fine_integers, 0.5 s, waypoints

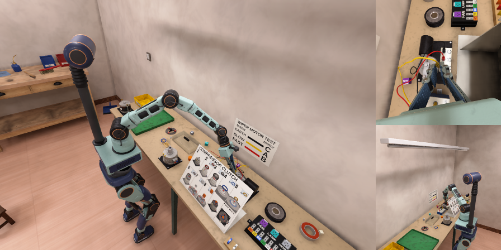R 528 -518 145, 11 -50 -86, -95 -30 6, 11. Base. Camera -209 -908 1048, 52 61 -59, 78 -62 5
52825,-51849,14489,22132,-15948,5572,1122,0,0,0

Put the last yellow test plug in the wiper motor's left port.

51802,-52302,10893,21780,-15825,6091,0,-5,-9,0
